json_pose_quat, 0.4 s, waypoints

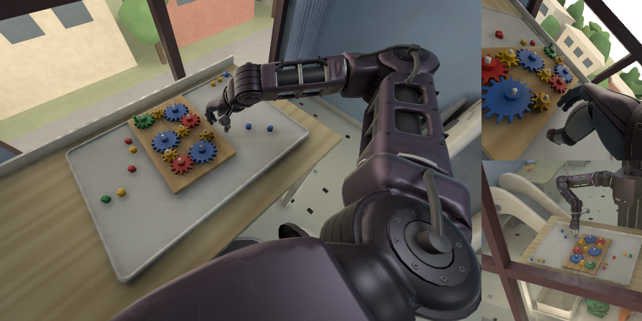R 481 -124 78, 0 0 -100, 90 44 0, 41, tips 13 12 104, 20 66 105, 5 66 105, -8 34 51, -18 34 47. Base. Camera 113 -29 488, 47 -21 -86, -41 -91 0
{"arm": {"position": [0.481, -0.124, 0.078], "rotation": [0.000, -0.530, -0.848, -0.002], "gripper": 0.041, "thumb": [0.013, 0.012, 0.104], "index": [0.020, 0.066, 0.105], "middle": [0.005, 0.066, 0.105], "ring": [-0.008, 0.034, 0.051], "little": [-0.018, 0.034, 0.047]}, "base": [0.000, 0.000, 0.000]}

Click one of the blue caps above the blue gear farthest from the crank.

{"arm": {"position": [0.452, -0.273, 0.065], "rotation": [0.000, -0.589, -0.808, 0.000], "gripper": 0.042, "index": [0.020, 0.067, 0.105], "ring": [-0.008, 0.034, 0.055], "little": [-0.018, 0.033, 0.050]}}
